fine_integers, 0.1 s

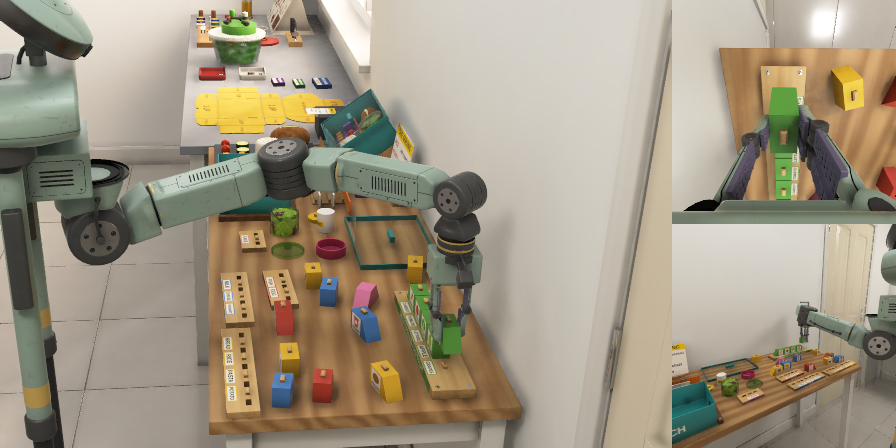R 809 -273 107, 0 0 -100, -99 14 0, 31. Base. Camera 218 -1609 926, 25 88 -40, 96 -26 3
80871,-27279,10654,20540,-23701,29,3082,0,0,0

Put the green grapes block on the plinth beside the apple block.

80890,-27312,10440,20541,-23698,27,0,7,7,2
